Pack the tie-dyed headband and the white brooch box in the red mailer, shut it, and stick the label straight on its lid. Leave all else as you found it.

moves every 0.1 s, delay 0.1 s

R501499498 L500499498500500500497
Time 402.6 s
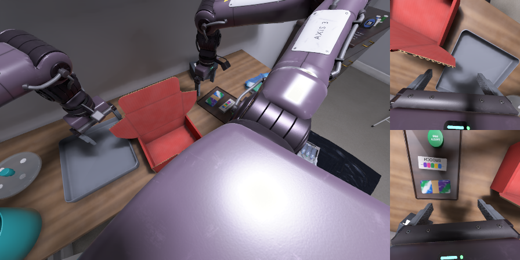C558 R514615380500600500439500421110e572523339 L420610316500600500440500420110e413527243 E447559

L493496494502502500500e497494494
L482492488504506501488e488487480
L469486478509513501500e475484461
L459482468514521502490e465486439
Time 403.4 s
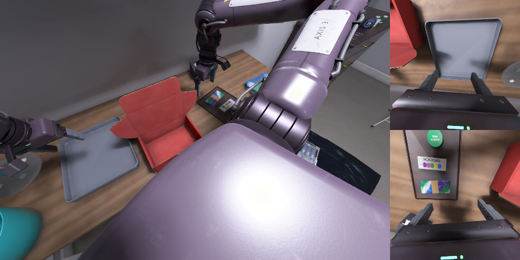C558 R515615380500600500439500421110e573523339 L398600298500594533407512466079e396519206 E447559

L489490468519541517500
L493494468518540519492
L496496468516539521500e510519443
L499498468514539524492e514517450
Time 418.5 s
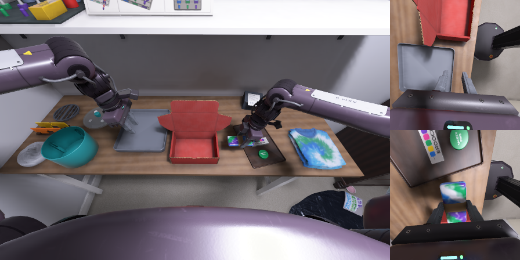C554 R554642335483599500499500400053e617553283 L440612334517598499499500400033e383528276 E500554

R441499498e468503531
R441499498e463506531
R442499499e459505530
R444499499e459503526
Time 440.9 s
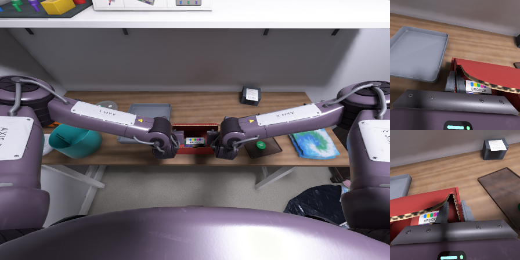C554 R528637346502564577600506492033e594553303 L476636347499564577600495505002e411551305 E500554

R499489486
R503480475499500501500
R521479475498500503500
R536484481496500506503
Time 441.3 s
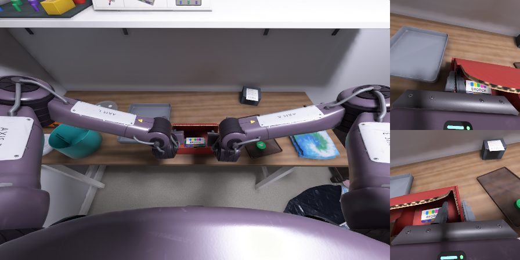C554 R528632341502565576600506493033e595555302 L476636347499564577600495505002e411551305 E500554

R529490488490500513500
R512493494484499522500e551481442
R501493498481499527500
R496491499478498532500
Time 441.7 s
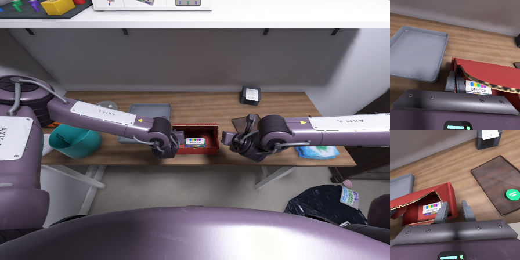C554 R539628336492572568598520490033e618545280 L476636347499564577600495505002e410551305 E500554

R494490500476498535500
R495489499475498537500
R496487499474498537500
R496485499473498537500
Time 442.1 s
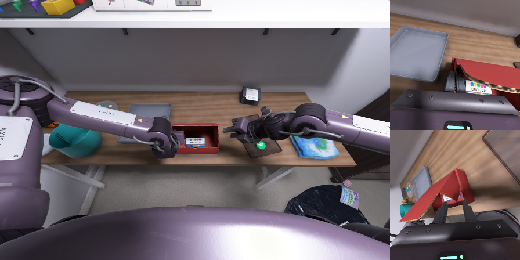C554 R537624335448576538574563476036e628548262 L476636347499564577600495505002e410551305 E500554

R496484500473498537500
R497483501474498537500e496509513
R498483501475498536500
R497484501476499534500
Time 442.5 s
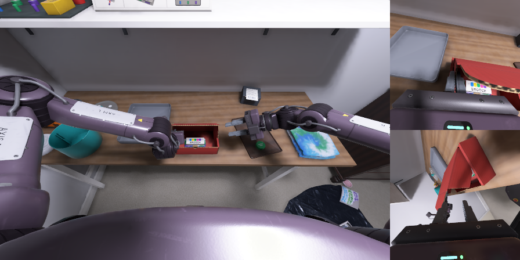C554 R536618336415550514539579452036e628552262 L476636347499564577600495505002e410551305 E500554

R493485500478499531496
R481489499485499522500
R468494500492499512493
R464497500496500506500
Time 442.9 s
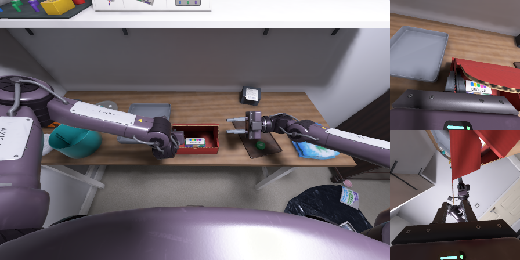C554 R533612336400505501502567426036e624562267 L476636347499564577600495505002e410551305 E500554

R469499499499500502464
R482499499
hold
hold
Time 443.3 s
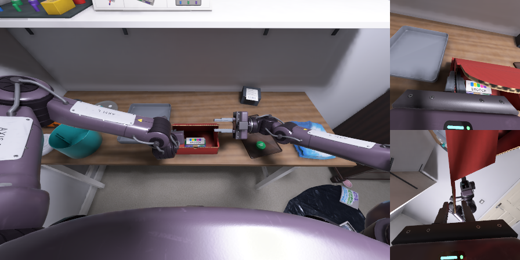C554 R521611336400499500499564423030e622567272 L476636347499564577600495505002e410551305 E500554

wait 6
R498499499
hold
hold
hold
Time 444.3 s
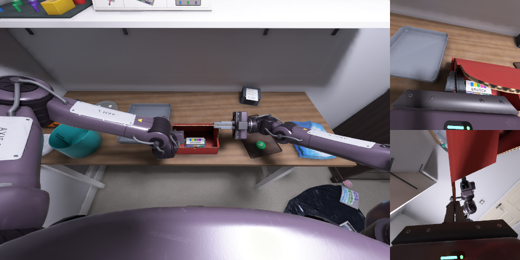C554 R521611337400500501499564424002e621567272 L476636347499564577600495505002e410551305 E500554

L500501499500500499531
hold
L500500500499500500500
L500500500
hold
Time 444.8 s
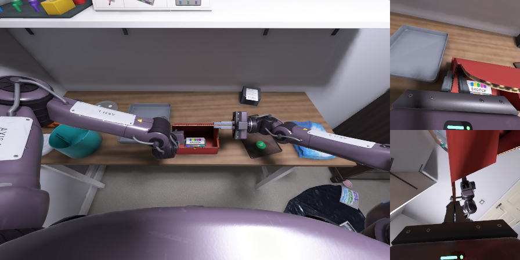C554 R521611337400500501499564424002e622567272 L476637347499564576600495505020e410551305 E500554

hold
L499493492
L500484480
L490480475
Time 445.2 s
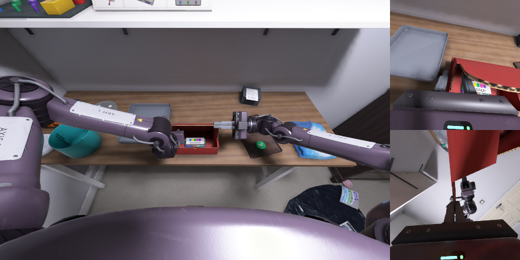C554 R521611336400499501499565424002e622567272 L476636346499565576600495505033e410551305 E500554

L471481478
L458481489498499501504
L457477504493501501500
L471471521488503501511e464468462
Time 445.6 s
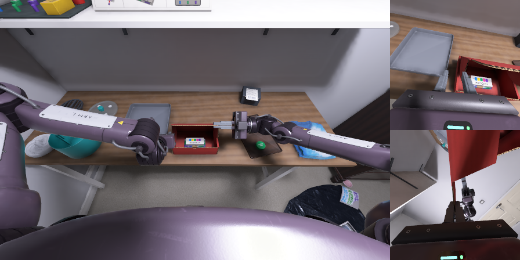C554 R520611336400499501499565424002e621567272 L468629338499565576600495505033e398548297 E500554

R499500499 L491466533483504501500e493471487
R500501499 L508468540480504502522e517474511
R501502498501500500500 L520475542479503502500
R501504496503500500500 L531489537481502502512
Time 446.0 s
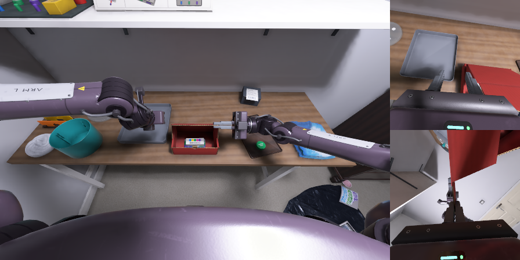C554 R520611337400500501499565424002e622567272 L460614352501581558600498501055e392535290 E500554

R501505495504500500500 L542505529484501501500
R501506494504500500500 L548518523487501500512
R501506494503500500500 L550523520490500500500
R501506494503500499500 L549525518491500500512
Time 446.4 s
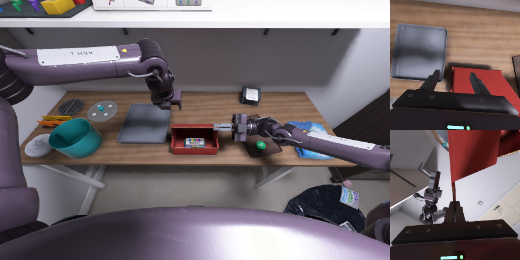C554 R520612334400499501499569427002e622567271 L477615365500594535600500499079e415533305 E500554

R500506495503501499500 L548526518491500500500
R500507494509501500500 L543529516492500500506
R500510492519500500500e498500504 L536534512494500499500
R500515490532500499500e496499507 L526538508496500499500
